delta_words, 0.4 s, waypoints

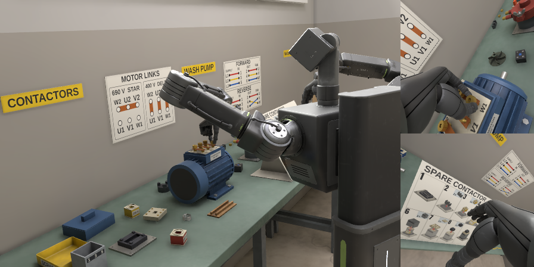R 439 297 1612, 0 100 0, -50 0 87, 81, tips 13 -10 103, 18 89 104, 3 90 105, -11 90 102, -24 88 86. L 23 399 1520, 0 100 -1, 47 -1 -88, 5, tips 13 -27 104, 13 -52 105, 5 -37 57, -8 -33 52, -17 -33 46. Base. Camera 599, -2 23 97, 100 7 0

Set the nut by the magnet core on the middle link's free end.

R right 1 L left 1 cw 56 close 5t500488496i502514495m500500497r500500497l500500497 B500500500
